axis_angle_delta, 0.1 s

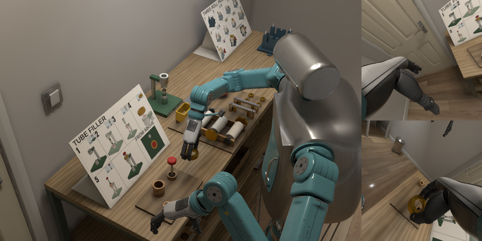R 414 -87 137, 1 0 -100, 38 93 0, 48, tips 15 13 124, 21 76 125, 4 75 125. L 431 369 284, 0 0 -100, -100 0 0, 96, tips 15 12 123, 21 -106 124, 4 -106 125. Base. Camera 379 1059 1248, 5 -77 -64, -100 -8 1

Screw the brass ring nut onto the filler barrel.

right position: -1.1 -4.5 3.5; rotation: -0.45 0.87 0.21 0.4; gripper: 3.3; thumb: 0.1 1.8 -0.3; index: 0.0 -1.3 -0.2; middle: 0.0 -0.7 -0.2
left position: 0.0 0.0 0.0; rotation: 0.95 0.15 0.26 0.1
base: 0.0 0.0 0.0
